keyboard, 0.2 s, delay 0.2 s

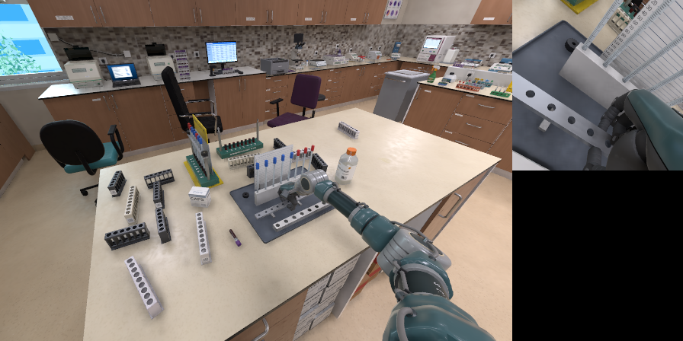R 125 620 613, 0 100 0, -49 0 87, 9, tips 18 30 107, 18 63 108, 6 44 65, -9 41 57, -21 39 53. Base. Head -29 35. Camera 657, 0 58 81, 100 0 0

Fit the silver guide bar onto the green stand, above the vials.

> a3 r41 s21 x9 ring -1 1 -1
